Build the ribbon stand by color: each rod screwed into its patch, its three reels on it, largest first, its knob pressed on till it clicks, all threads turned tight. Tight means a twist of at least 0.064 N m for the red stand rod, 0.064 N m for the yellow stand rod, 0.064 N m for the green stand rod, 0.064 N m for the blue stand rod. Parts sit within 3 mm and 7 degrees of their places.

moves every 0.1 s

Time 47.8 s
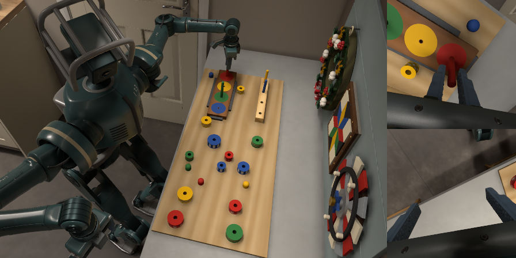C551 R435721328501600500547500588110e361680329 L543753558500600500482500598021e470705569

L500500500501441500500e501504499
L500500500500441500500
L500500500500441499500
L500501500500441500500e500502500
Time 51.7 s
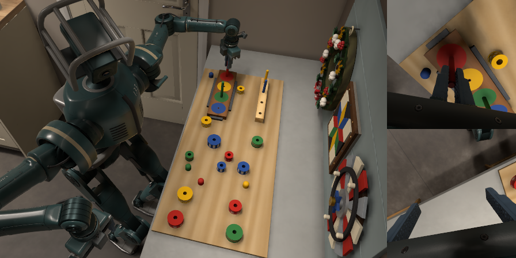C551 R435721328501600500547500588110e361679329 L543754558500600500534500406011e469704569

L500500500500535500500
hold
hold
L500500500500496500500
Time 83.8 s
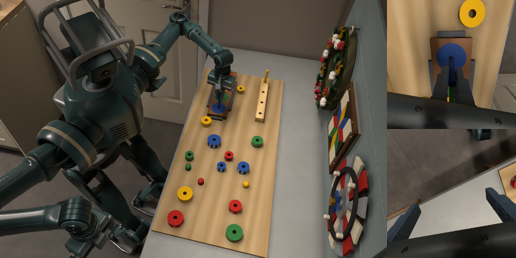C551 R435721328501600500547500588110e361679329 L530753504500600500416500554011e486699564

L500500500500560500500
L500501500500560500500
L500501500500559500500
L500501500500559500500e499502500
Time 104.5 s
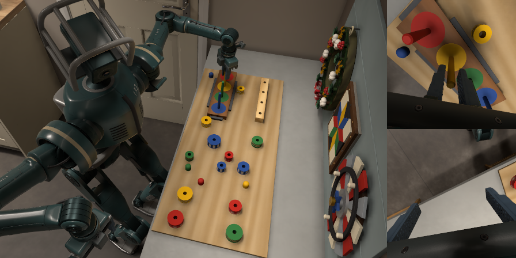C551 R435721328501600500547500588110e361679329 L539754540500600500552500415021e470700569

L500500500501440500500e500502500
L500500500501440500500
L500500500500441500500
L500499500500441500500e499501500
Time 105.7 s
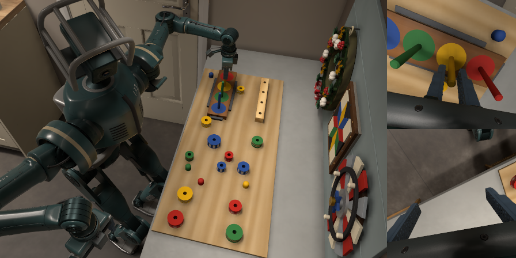C551 R435721328501600500547500588110e361679329 L539753540500600500498500600021e470701569

L500500499500441500500
L500500500500441499500e501502499
L500500500500440500500
L500500500500440500500
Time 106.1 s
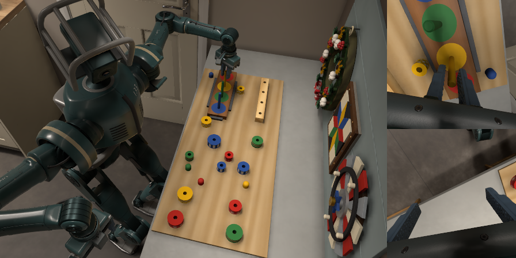C551 R435721328501600500547500588110e361679329 L539753540500600500422500563021e470701569

L500500500500441500500e499501500
L500499500501441500500
L500500500501444500479
L500500500500465500500
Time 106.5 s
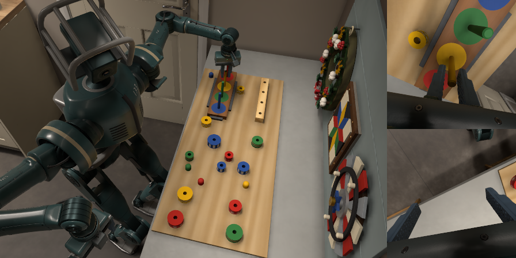C551 R435721328501600500547500588110e361679329 L539753540500600500401500483021e470701569

hold
L500500500500498500500
hold
hold
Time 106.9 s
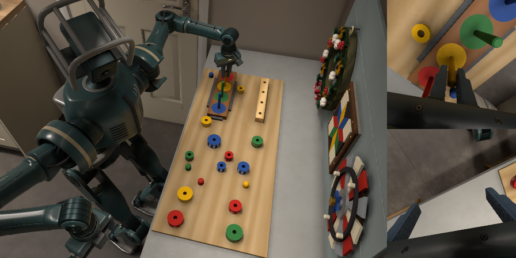C551 R435721328501600500547500588110e361679329 L539753540500600500404500471012e470700569

hold
hold
hold
hold
L501500500500524500500e500503500
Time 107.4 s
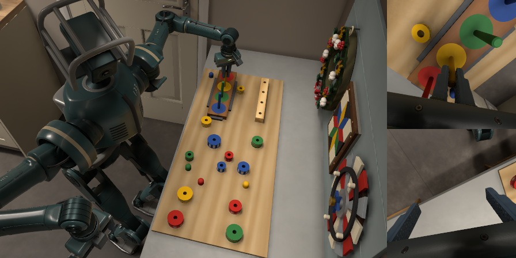C551 R435721328501600500547500588110e361679329 L539753540500600500404500472011e470700569

L501500500500548500500
L500500500500559500500
L500500500500560500500e499500500
L501501500500559500500
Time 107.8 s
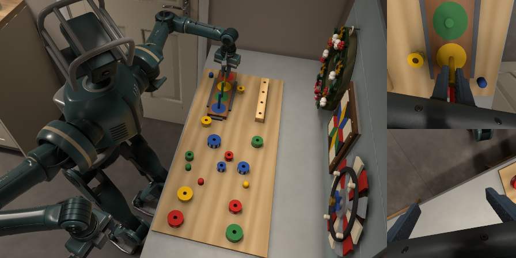C551 R435721328501600500547500588110e361679329 L539753540500600500417500556011e470701569

L501501500500559500500
L501501500500559500500e499502500
L501501500500559500500
L501501500500560501500
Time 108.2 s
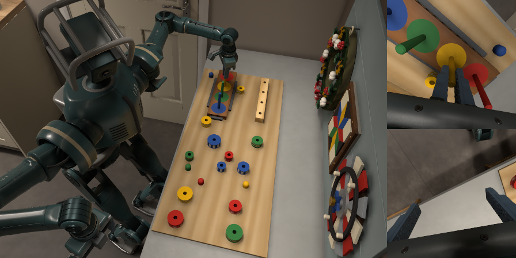C551 R435721328501600500547500588110e361679329 L539753540500600500478500598011e470701569

L501501500500560501500e501499500
L501501500500559500500
L500501500500559500500e499501500
L500501500500560500500
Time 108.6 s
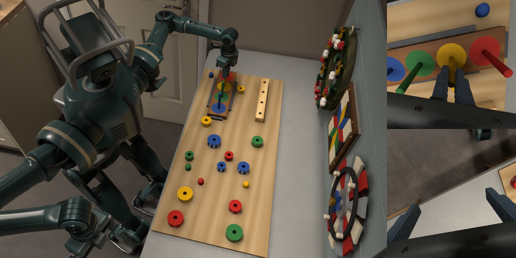C551 R435721328501600500547500588110e361679329 L539753540501600500569500572011e470701569

L500501500500559501500
L501501500500559501500e500501500
L501501500500560500500
L500501500500560500500
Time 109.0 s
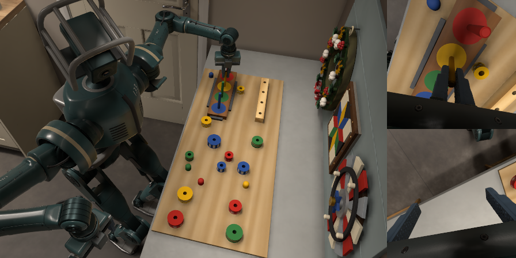C551 R435721328501600500547500588110e361679329 L539753540500600500600500493011e470701569

L500501500500559500500e499502500
L500501500500559500500
L500501500500560500500
L500501500500559500500
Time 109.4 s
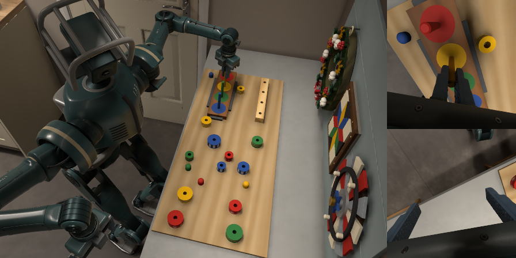C551 R435721328501600500547500588110e361679329 L539753540500600500567499426011e470700569

L500501500500559500500e502501499
L500501500500559500500
L500501500500555500510
L500501500500535500500
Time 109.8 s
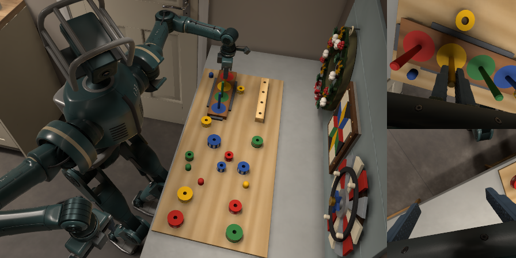C551 R435721328501600500547500588110e361679329 L539754540500600500483500402017e470700569

L500500500500513500500
hold
L500500500500496500500
L500500500500476500500e501504499
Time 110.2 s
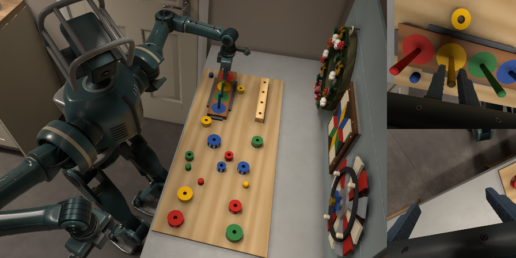C551 R435721328501600500547500588110e361679329 L539754540500600500483500401021e470700569

L500500500500454500500
L500500500500442500500
L500500500500441500500e502500499
L501500500500441500500
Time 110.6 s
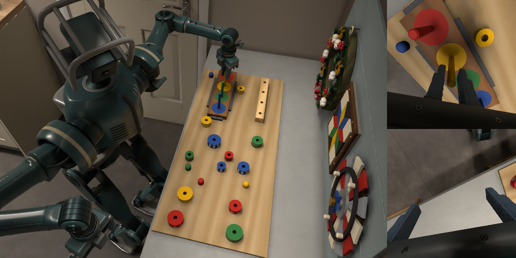C551 R435721328501600500547500588110e361679329 L539753540500600500561499421021e470700569

L500500500500441500500
L500500500501440500500e500501500
L500500500501440500500
L500500500500441500500
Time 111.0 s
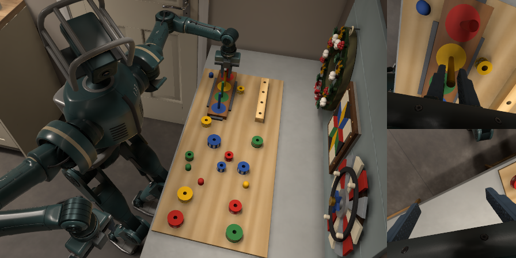C551 R435721328501600500547500588110e361679329 L539754540500600500600500496021e470700569

L500500500500441500500e499501500
L500500500500441500500
L500500500500440500500
L500500500500441500500e499502500
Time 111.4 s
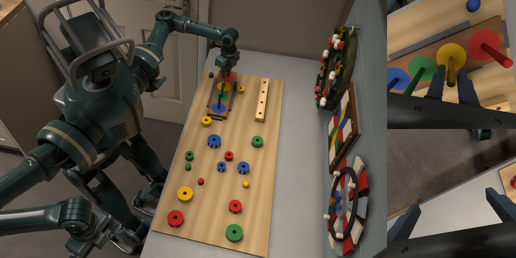C551 R435721328501600500547500588110e361679329 L539754540500600500568500574021e470700569

L500499500500441500500
L500500500500440500500
L500500500500441500500e499502500
L500500500500441500500
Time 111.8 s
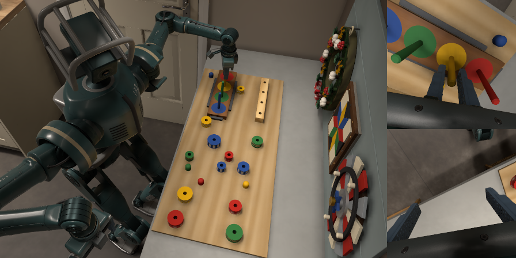C551 R435721328501600500547500588110e361679329 L539753540500600500498500600021e470701569

L500500500500440500500
L500500500500441500500e500500500
L500500500500441500500
L500500500500441500500
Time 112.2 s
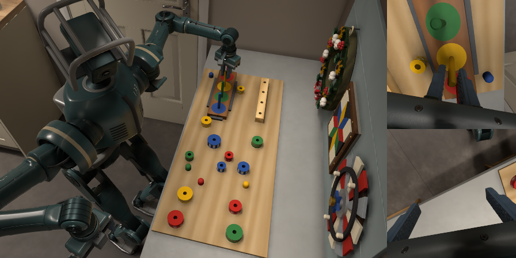C551 R435721328501600500547500588110e361679329 L539753540500600500416500554021e470701569

L500500500501440500500e500500500
L500500500501441500500
L500500500500444500479e499503500
L500500500500465500500
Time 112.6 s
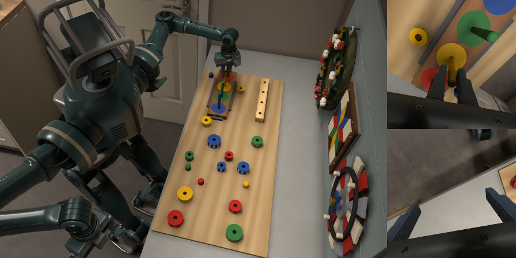C551 R435721328501600500547500588110e361679329 L539753540500600500403500476013e470701569

L500500500500487500500
L500500500500498500500
hold
hold
L500500500500524500500
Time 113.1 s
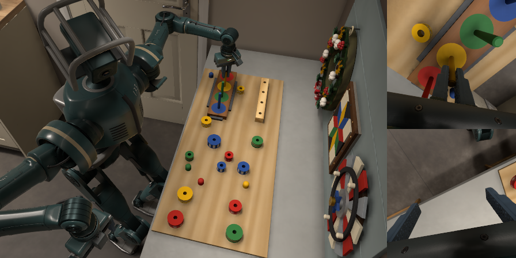C551 R435721328501600500547500588110e361679329 L539753540500600500404500471011e470701569

L501500500500548500500
L501500500500558500500e500500500
L500500500500560500500
L500501500500559500500
